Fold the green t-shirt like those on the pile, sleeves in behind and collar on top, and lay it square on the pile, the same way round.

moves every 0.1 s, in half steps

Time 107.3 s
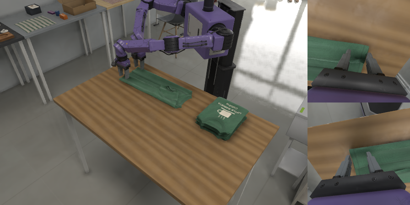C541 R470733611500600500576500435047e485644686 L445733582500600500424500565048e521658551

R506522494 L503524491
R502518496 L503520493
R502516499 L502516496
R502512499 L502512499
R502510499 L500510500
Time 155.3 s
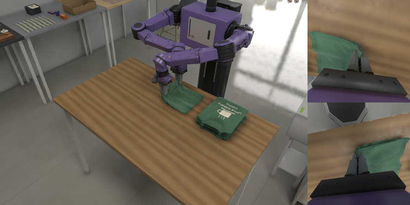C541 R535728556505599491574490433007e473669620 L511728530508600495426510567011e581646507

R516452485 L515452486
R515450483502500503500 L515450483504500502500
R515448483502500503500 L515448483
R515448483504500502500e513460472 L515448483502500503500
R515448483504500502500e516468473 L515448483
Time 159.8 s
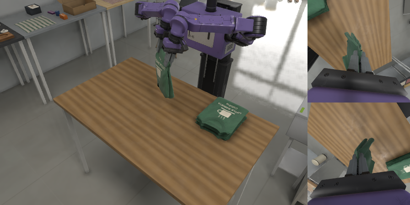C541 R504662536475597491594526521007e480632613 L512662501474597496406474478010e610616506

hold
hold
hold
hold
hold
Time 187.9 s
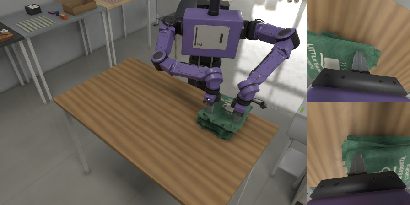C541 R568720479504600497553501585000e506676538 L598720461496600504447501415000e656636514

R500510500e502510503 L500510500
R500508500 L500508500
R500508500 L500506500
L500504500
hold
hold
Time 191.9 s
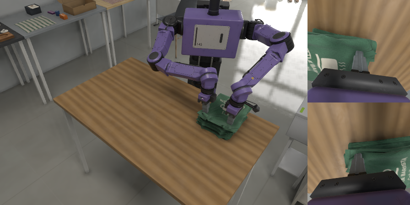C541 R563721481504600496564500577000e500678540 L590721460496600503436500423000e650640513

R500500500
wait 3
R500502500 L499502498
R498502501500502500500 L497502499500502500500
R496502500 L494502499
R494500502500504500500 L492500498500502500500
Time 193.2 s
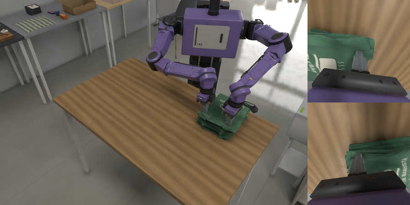C541 R562721482504600496566500575000e499678541 L588721459496600503434500425000e648640512

R493500500 L493500500
L493500500500504500500
R496500500500502500500 L494500499
hold
hold
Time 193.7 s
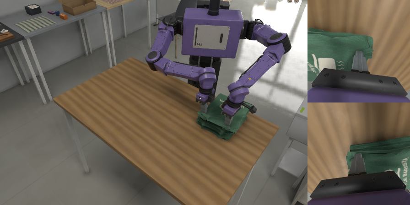C541 R561721482504600496567500574000e498677541 L587721459496600503432500426000e646641512

hold
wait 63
R500486500 L500486500
R500472500e498490494 L500472500
R500458500e497484492 L500458500
R501452502500500500514e497478492 L501452502500500500514
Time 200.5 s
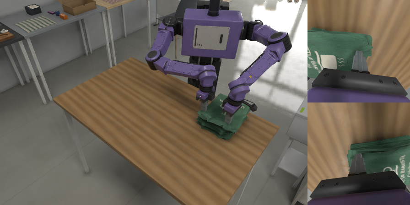C541 R561717482504600496567500574000e498676540 L587717459496600503432500426000e647639513

R505442504e499466491 L507442503
R511436510500500500533e502458489 L514436507500500500533
R521430517501500502500e507454488 L524430515
R529426522501502502527e513450487 L533426522499500498527
R532430527e516452487 L536428527
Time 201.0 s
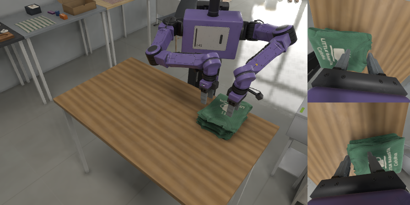C541 R563703484503600496568500574052e499666537 L590703461496600503432500426052e653631516

R532436527503500501528 L536436527499502498528
R531446525504500502500 L534446526499502498500
R528452525 L532454524500500496500
R529458526502500503500 L532458524
R530462528 L532462527498500497500
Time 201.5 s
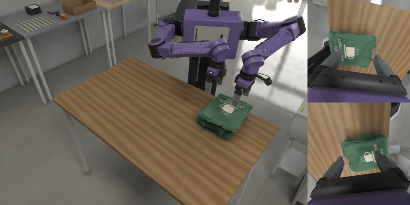C541 R572688491501600498568500573093e502655535 L599688467498600501432500427094e662623522

R531466530504500502500e521472496 L530466528
R530472528 L530472528498500497500
R519484519 L521484517
hold
R501500502 L500500500
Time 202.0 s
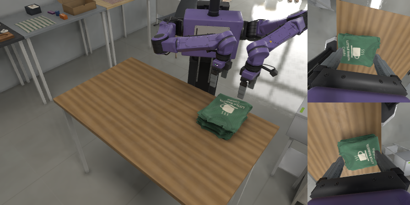C541 R577683496500600500568500573093e506650535 L605683472500600500432500427094e668619526

hold
hold
hold
hold
R501500502 L501498502
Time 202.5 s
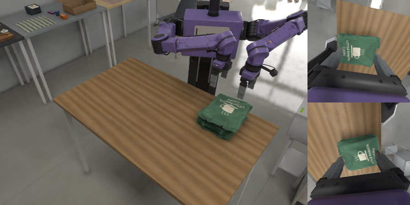C541 R577683496500600500568500573093e506650535 L605683472500600500432500427094e668619526

hold
hold
L500500500
hold
hold
R495492518500504500500 L514492510500496500500
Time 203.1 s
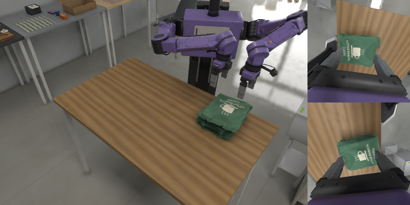C541 R577683496500600500568500573093e506650535 L605683472500600500432500427094e668619526

R488484536500508500500 L529484522500492500500e534496519
R482480550500512500500 L540480532500488500500e543496527
R480480554501514502500 L542480535500486500500
R477482556501514502500 L543484537500484500500
R472484556500516500500e460476519 L544484536502484499500
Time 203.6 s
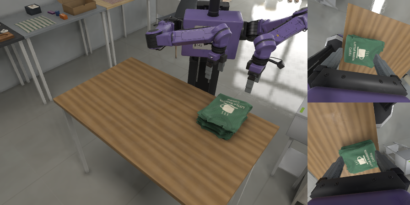C541 R573679508500600500575500566093e498644538 L614679480500600499441499420094e678618532

R468486561500518500500e455480522 L547486536502484499500
R466488565500520500500e453480526 L549488539502482499500
R463488567503522501500e450476530 L552490543500482500500
R459490569503524501500e446478535 L554490546500480500500
R454490573503526501500e443476541 L557492547502478499500
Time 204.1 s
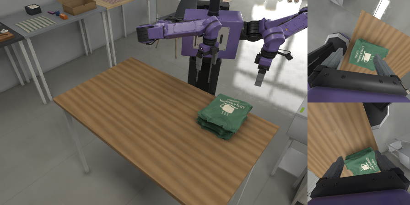C541 R564676524500600500586500551093e486639544 L626676490499600499454499411094e690618542

R454494573500526500500e446478545 L555494545502478499500
R468496550500518500500 L536496529502486499500
R486498523 L516498514
hold
hold
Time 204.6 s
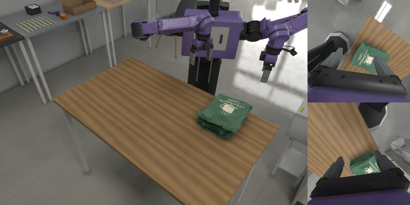C541 R559675532500600499591500542093e479636551 L632675494500600500461500408094e697621549

hold
hold
hold
R498498501 L498498501
hold
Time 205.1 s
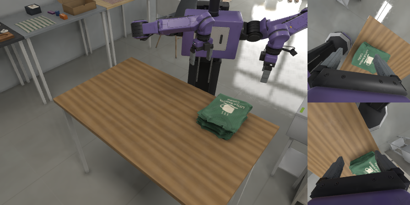C541 R559675532500600500591500543093e479636551 L632675495500600500461500408094e696621549

hold
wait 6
L501500502
hold
hold
hold
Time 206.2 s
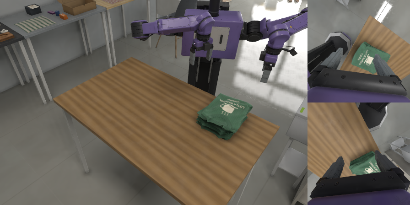C541 R559675532500600500590500543093e479636551 L632675495500600500461500408094e697621549

hold
hold
hold
hold
hold
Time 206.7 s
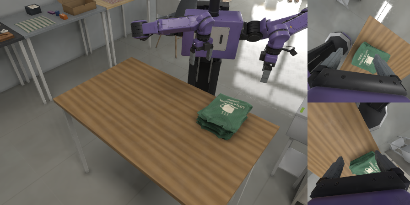C541 R559675532500600500590500543093e479636551 L632675495500600500461500408094e697621549

done
